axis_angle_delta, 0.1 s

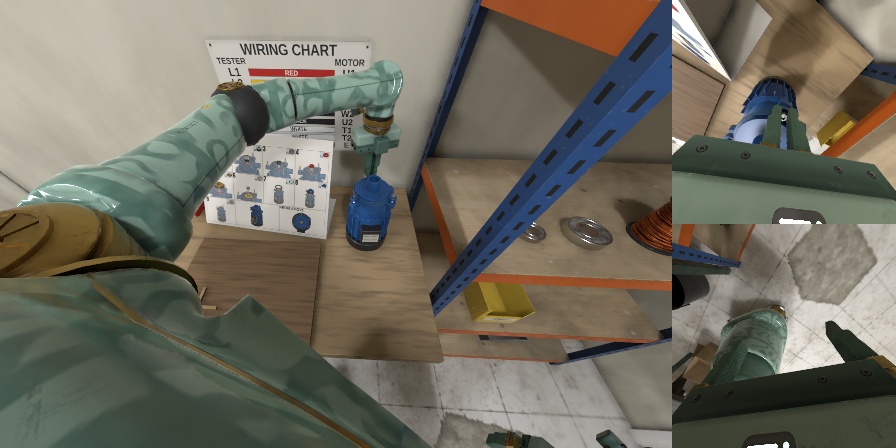R 258 -288 -13, 0 -1 -100, -12 -99 1, 110. L 591 270 215, 0 0 -100, 81 -59 0, 9. Base. Head 36 50. Camera 120 46 595, 52 38 -77, 59 -81 0

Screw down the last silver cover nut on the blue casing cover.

right position: 0.0 0.0 0.0
left position: 0.1 -0.2 0.0; rotation: 0.00 0.00 -1.00 29.2; gripper: 0.0
base: 0.0 0.0 0.0
